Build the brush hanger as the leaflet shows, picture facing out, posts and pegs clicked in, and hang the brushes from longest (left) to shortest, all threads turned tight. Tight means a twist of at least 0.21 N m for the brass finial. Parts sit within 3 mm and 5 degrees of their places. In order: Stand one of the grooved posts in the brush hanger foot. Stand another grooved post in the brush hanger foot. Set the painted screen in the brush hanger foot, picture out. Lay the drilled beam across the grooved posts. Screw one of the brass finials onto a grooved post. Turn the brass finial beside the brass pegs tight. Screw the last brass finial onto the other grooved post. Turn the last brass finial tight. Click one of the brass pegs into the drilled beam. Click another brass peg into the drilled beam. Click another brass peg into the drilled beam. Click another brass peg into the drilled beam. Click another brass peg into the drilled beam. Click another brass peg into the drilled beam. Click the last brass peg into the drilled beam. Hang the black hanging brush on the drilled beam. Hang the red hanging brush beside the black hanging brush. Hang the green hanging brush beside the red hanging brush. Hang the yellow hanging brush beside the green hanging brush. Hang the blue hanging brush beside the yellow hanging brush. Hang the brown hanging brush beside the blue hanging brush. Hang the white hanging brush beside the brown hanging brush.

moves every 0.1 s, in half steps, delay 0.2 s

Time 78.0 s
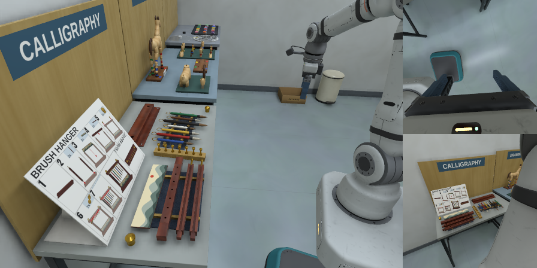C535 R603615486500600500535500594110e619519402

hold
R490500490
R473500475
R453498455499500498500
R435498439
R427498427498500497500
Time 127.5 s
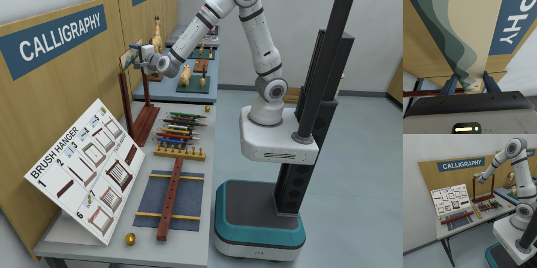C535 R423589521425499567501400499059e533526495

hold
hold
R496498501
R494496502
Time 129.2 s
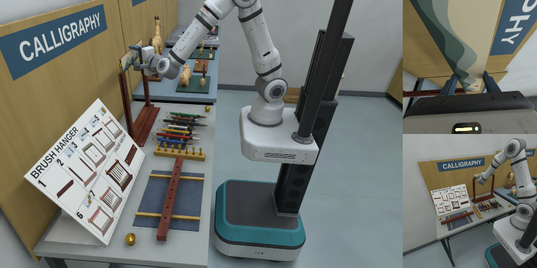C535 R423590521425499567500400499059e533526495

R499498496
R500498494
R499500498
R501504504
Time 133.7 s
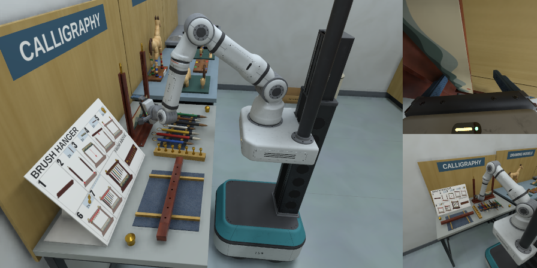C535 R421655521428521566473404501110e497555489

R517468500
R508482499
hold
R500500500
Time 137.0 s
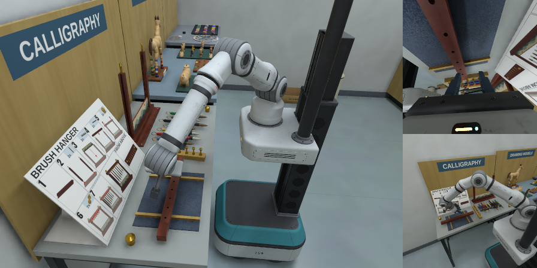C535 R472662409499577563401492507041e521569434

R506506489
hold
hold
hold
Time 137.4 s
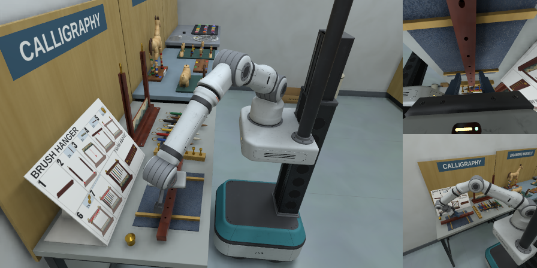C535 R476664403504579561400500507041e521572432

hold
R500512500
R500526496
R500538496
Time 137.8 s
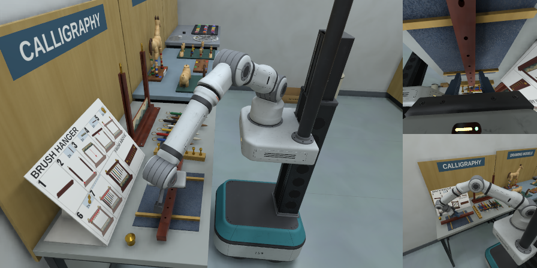C535 R476665403504579561400499507041e521572432

R499540496
R500536500
R501530502
R500516500
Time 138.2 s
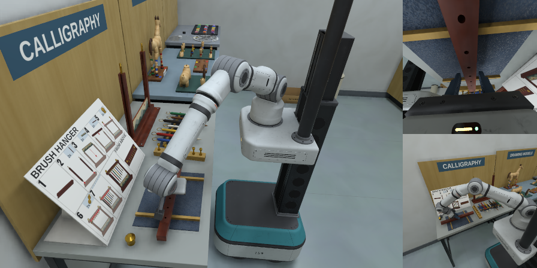C535 R476673402504579561400500507041e520577430

R500506500
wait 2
R500500500500500500460
R500500500500500500460
R500500500500500500460
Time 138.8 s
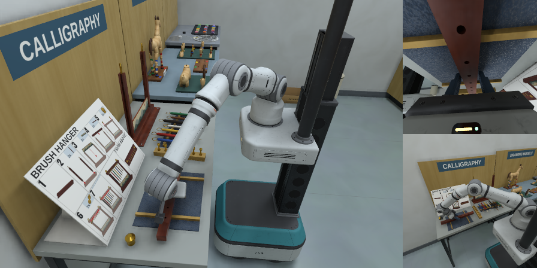C535 R476675402504579561400499507041e519578429

hold
R500498500500500500468
hold
R500490500
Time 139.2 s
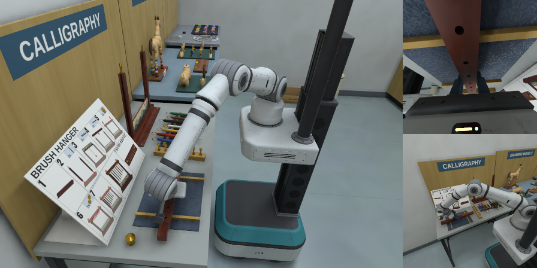C535 R476675402504579561400500507028e519578429

R500474500
R496450506501500502500
R491426514502500506500
R482416535503502514500
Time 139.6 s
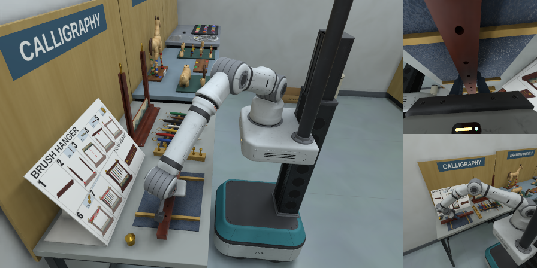C535 R475668403503579562400499507028e520575430

R469418558504502522500
R460426578506502530500
R457428586507502534500
R456428591506502536500
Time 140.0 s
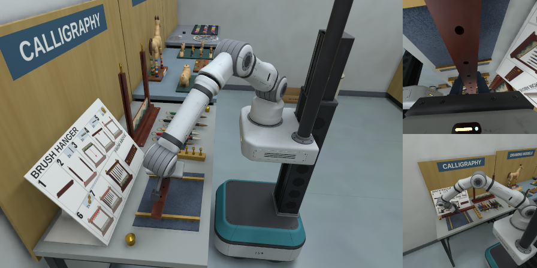C535 R469653415491577564402482508028e523561438

R456428591506502536500
R457430592506502536500
R458430594506502536500
R461430595506502536500
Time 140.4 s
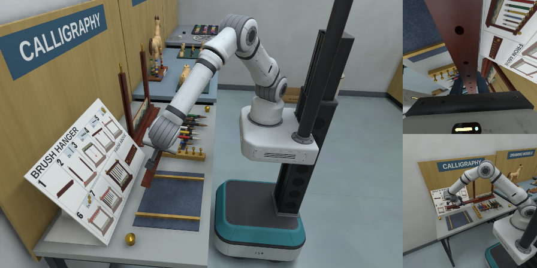C535 R461641431476571566408461509028e526547450

R462428595504500537500
R462430595504500537500
R462428595504500537500
R464430594503500535500
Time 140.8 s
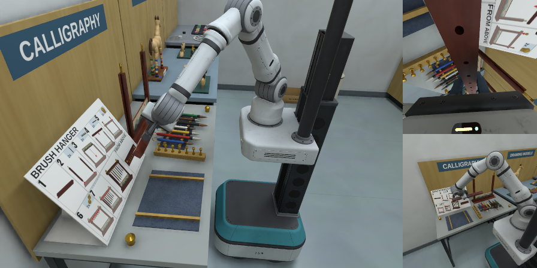C535 R453627450460561568421439508028e531536462

R466428593503500535500
R467428595504500537500
R468428597504498537500
R469430596504498537500
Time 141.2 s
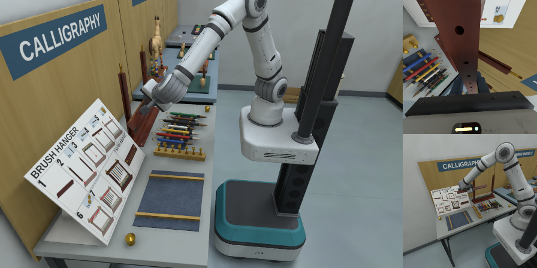C535 R445611471444546569441420506028e536529474

R471428595503498535500
R471430594501498536500
R469430596502498538500
R470432598504498537500
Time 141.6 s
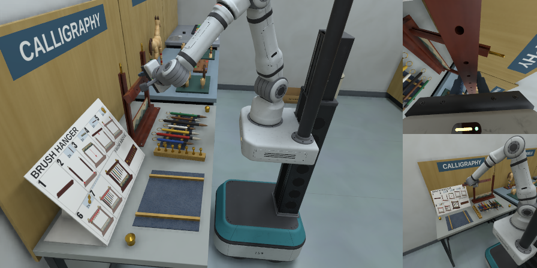C535 R439597491434530569463407504028e542523485

R470432598503498535500
R469436596503498535500
R467440595503498535500
R462456582504498531500
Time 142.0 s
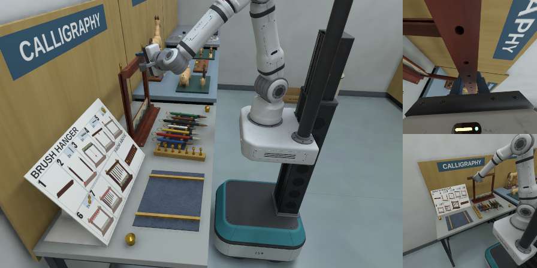C535 R433585508428514568483401502028e545521493

R457474565503498523500
R458494540503498514500
R462508517502500506500
R475512503
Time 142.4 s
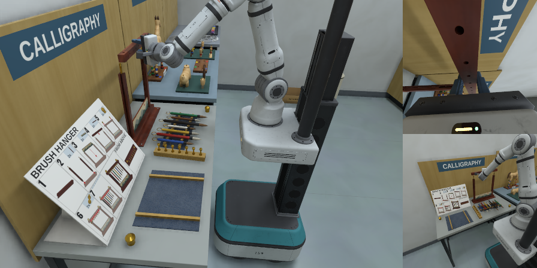C535 R424580522425500567500400500028e541522497

R489506500
hold
hold
R499500498
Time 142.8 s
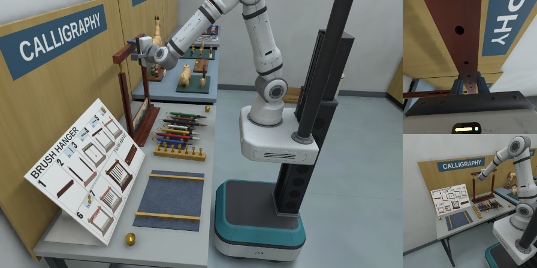C535 R422581522426500567500400500028e537524497

hold
R500506500
R500512500
R500518500
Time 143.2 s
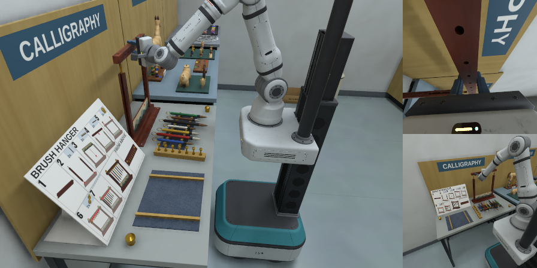C535 R422582522426500567500400500028e537524497

R500516500
hold
R500502500
R500500500498500501500
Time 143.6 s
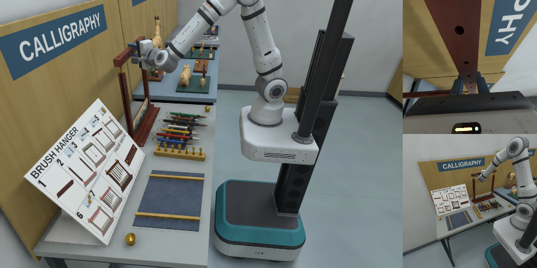C535 R422585522426500567500400500028e535525496

hold
hold
R497506503
R496512506
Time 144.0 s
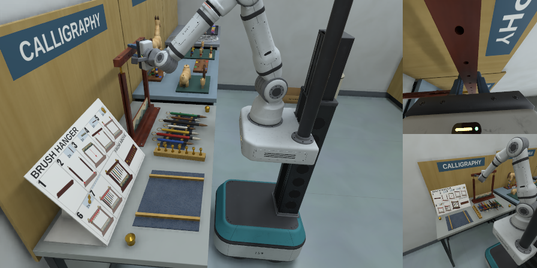C535 R422585522426500567501400501028e535525496

R499512503
R500508500
R503504497500500500500
R504504494
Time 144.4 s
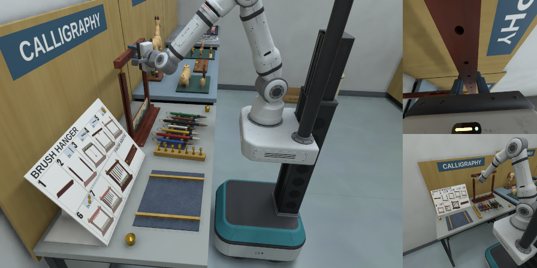C535 R422586522426499567501400500028e534525496

R503506497
R499504503
hold
hold
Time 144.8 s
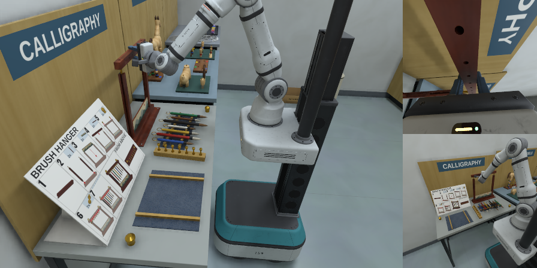C535 R422587522426500567501400500028e533525496

R500498500
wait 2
R500508500
R500516500
R500524500
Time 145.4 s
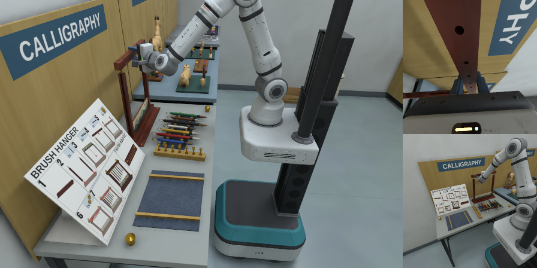C535 R422588522426500567501400500028e533526496

R500526500
R500522500
R500516500
hold
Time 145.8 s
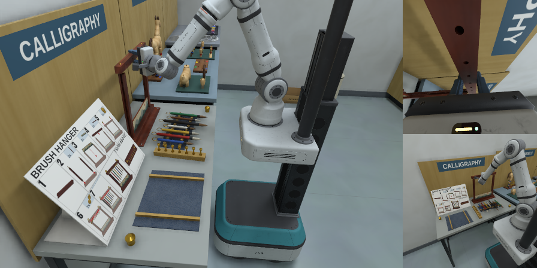C535 R422593522426500567501400500028e530527495

hold
R500506500499500498522
hold
hold
hold
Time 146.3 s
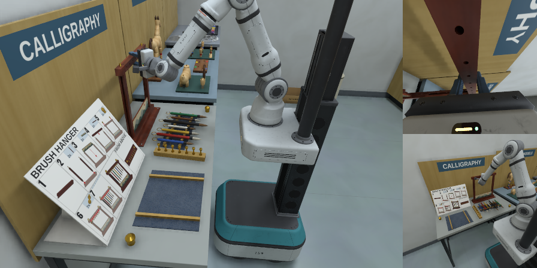C535 R422593522426499567501400500028e529527495

hold
hold
R503498501
R515498500
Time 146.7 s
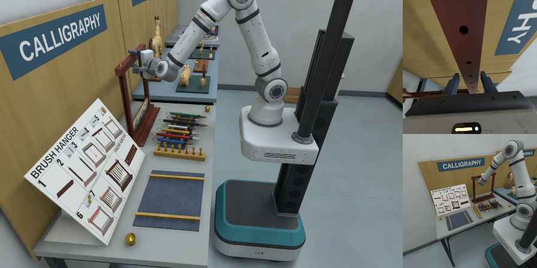C535 R422594522426500567500400500050e529528495

R533496497501500502500
R558496494
R575496494
R578498495
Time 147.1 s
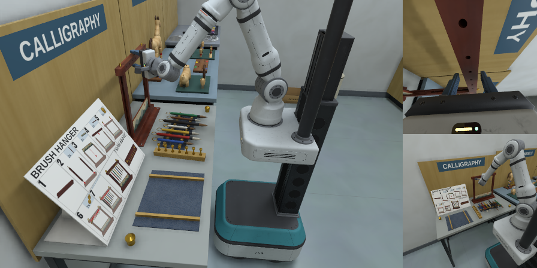C535 R426594522426499567501400500050e533526495

R563498496
R536502499
hold
hold
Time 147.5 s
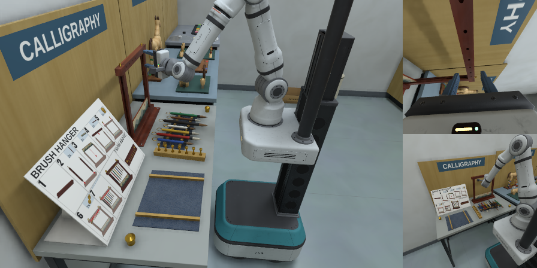C535 R440593520425499567501400500050e541522496

hold
hold
B501500505
B503500518
R499500498 B505500539
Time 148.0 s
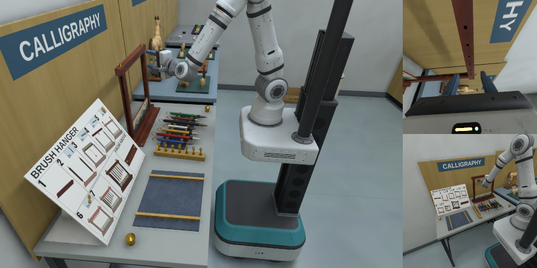C535 R440593521426499567501400500050e541522496

R500500496 B507501560
B509501576
R499500496 B510502581
B509502576
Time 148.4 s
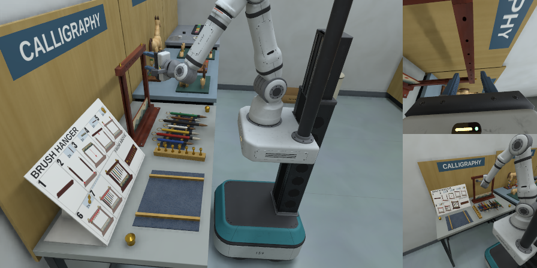C535 R437593506420499559501400500050e540522491

B507503562
R500500502 B504504540
hold
R501500504
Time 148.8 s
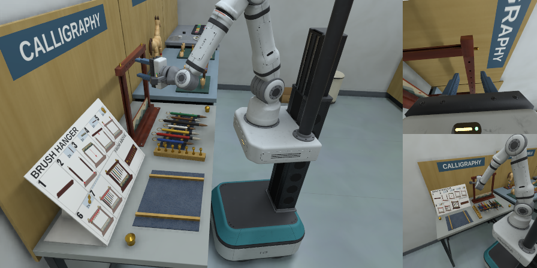C535 R435593486412499548501400500050e539522486

R500500502
hold
hold
hold
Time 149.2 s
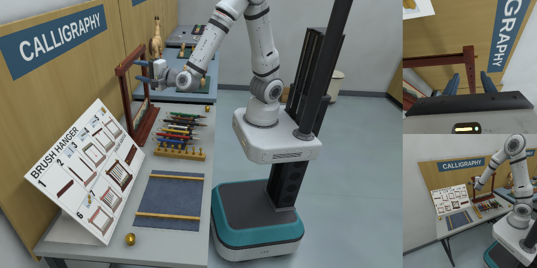C535 R435593485412499547501400500050e539522485

hold
hold
hold
hold
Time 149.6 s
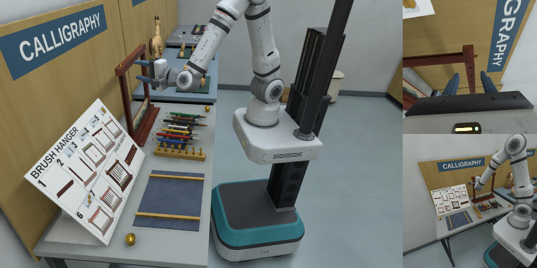C535 R435593485412499547501400500050e539522485

R497512478497502492497 B500500500
R496526454494502485497
R495544424491504477500
R493554408490504471500
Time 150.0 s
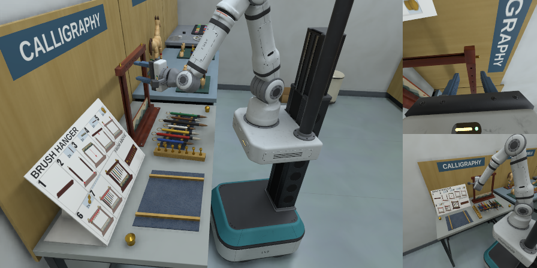C535 R435597480413506548495400503047e539523484

R494560396487504467500
R497560393487504467500
R501560393485502468500
R501560391485502466500
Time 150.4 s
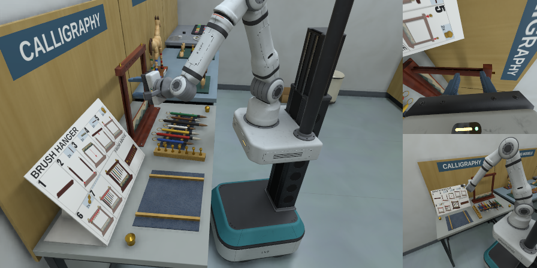C535 R434607462417526550476403510047e535527474

R503560391485502466500
R505560390485502468500
R507560392485500468500
R507558392483500466500
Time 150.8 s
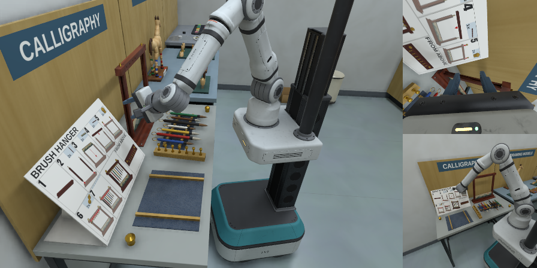C535 R435619440427549547455413520047e530533463

R509558392483500466500
R509560392483500466500
R511560391483500468500
R513560391481500466500
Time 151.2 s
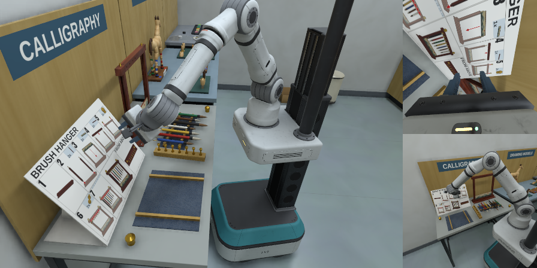C535 R437631418441569541436429529047e525542452

R515560391481498466500
R515560391481498466500
R517558391479498467500
R519560390477498467500
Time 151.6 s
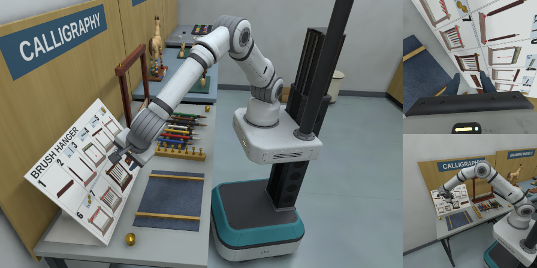C535 R440645393461587530420452537047e519554442

R521558392477496467500
R522560394477496467500
R524558398475494467500
R525556404475494469500
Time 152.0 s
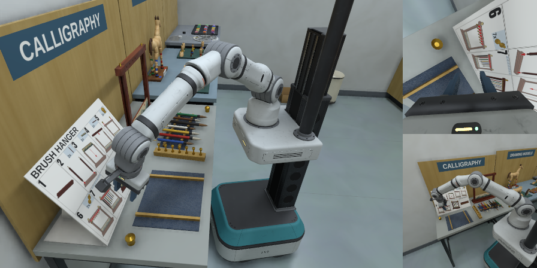C535 R444655374480596517412474540047e512571433

R525544420478496473500
R520536441483496478500
R512520468488498488500
hold
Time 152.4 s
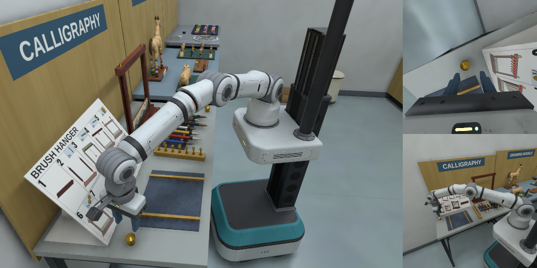C535 R449665357498600502408498538047e508590427

hold
hold
hold
hold
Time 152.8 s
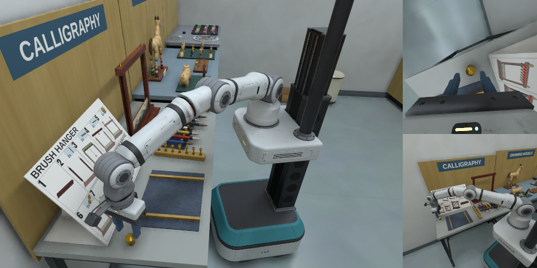C535 R450666356500600500408500538047e508592427

R498512502
R498526502
R498538502
R500540502
R500536502
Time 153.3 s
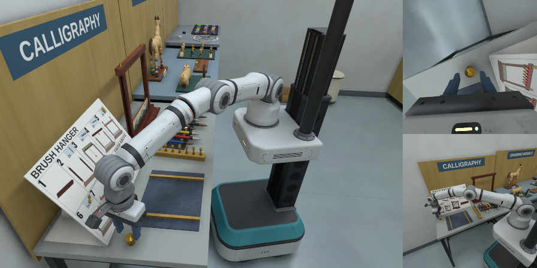C535 R449670356500600500408500538047e507593427

R500528500
R500514500
R502506500
hold
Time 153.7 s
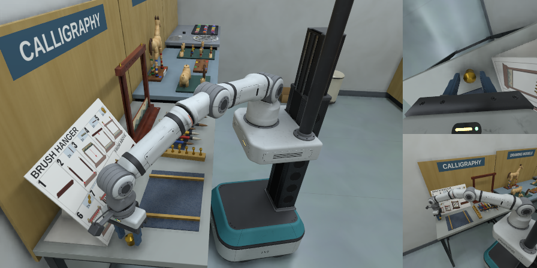C535 R449676356500600500408500538047e507596426

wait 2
R500500500500500500460
R500500500500500500460
R500500500500500500460
R500498500500500500462
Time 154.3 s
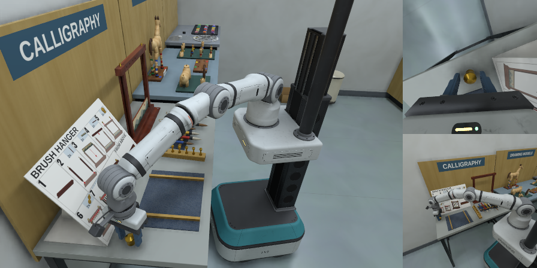C535 R449676356500600500408500538038e507596426

hold
hold
R500490500
R500474500
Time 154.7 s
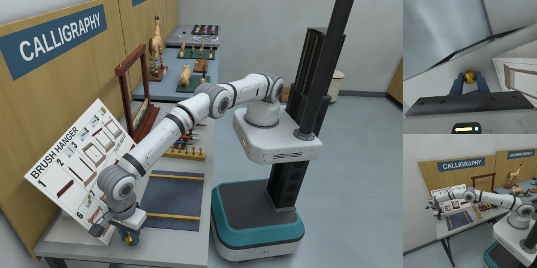C535 R449676356500600500408500538028e507596426

R495450509500496500500
R489428524502490498500
R480416543501480496500
R471416565501470496500
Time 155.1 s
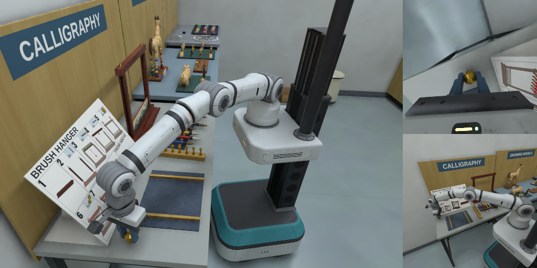C535 R449670357500600500407500536028e507591428

R467420579501462496500
R466422588501460494500
R468424587501460494500
R468426589501460494500
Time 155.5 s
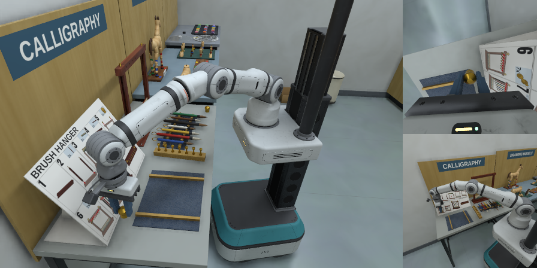C535 R443653370503600501401503516028e504577437

R470424591501460496500
R470426591501460496500
R473426593499462496500
R475428592500462498500
